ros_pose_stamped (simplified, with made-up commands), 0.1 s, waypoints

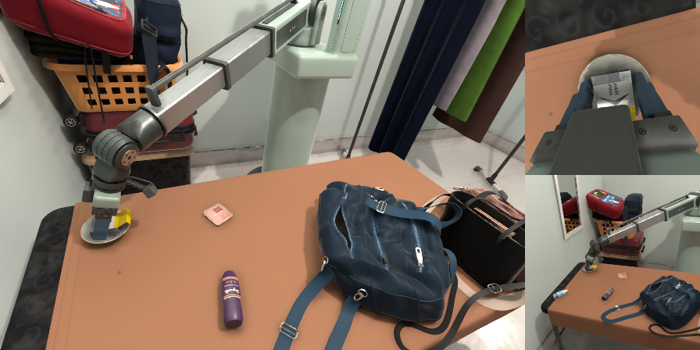R 832 607 35, 34 -1 -94, 0 -100 1, 64. Camera 664 1144 548, -34 -73 -59, -93 35 10
pose: {position: {x: 0.8317, y: 0.6073, z: 0.0354}, orientation: {x: 0.985, y: 0.000, z: 0.171, w: 0.003}}
gripper: {position: 0.0635}

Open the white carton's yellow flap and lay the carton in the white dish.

pose: {position: {x: 0.8303, y: 0.6075, z: 0.0444}, orientation: {x: 0.986, y: -0.001, z: 0.165, w: 0.002}}
